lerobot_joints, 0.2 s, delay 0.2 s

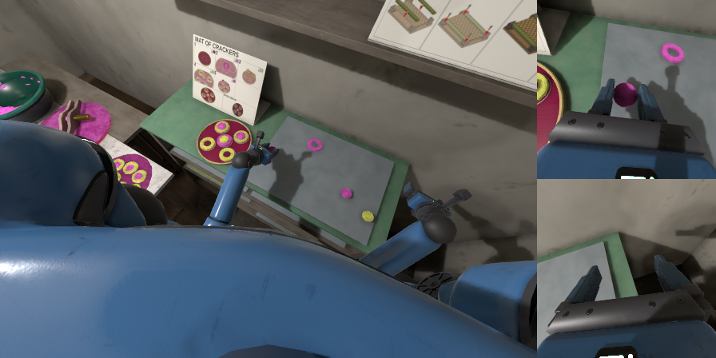R joints 40 -11 130 13 -67 166, 442 -460 160, 73 -34 -59, -43 -91 0, 94. L joints -5 -8 111 18 -51 159, 553 121 74, 75 -31 -58, -38 -93 0, 42. Torso joints 668. Camera 89 15 772, 41 11 -91, 25 -97 0
{"right_j1.pos": 40.1, "right_j2.pos": -11.4, "right_j3.pos": 130.4, "right_j4.pos": 13.1, "right_j5.pos": -66.5, "right_j6.pos": 165.8, "right_grip.pos": 100, "left_j1.pos": -5.0, "left_j2.pos": -7.7, "left_j3.pos": 110.7, "left_j4.pos": 17.8, "left_j5.pos": -51.2, "left_j6.pos": 158.6, "left_grip.pos": 44, "t1.pos": 668.4}

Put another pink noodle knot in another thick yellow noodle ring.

{"right_j1.pos": 40.1, "right_j2.pos": -11.4, "right_j3.pos": 130.4, "right_j4.pos": 13.1, "right_j5.pos": -66.5, "right_j6.pos": 165.8, "right_grip.pos": 100, "left_j1.pos": -0.5, "left_j2.pos": -13.0, "left_j3.pos": 116.4, "left_j4.pos": 14.6, "left_j5.pos": -50.7, "left_j6.pos": 162.5, "left_grip.pos": 43, "t1.pos": 668.4}
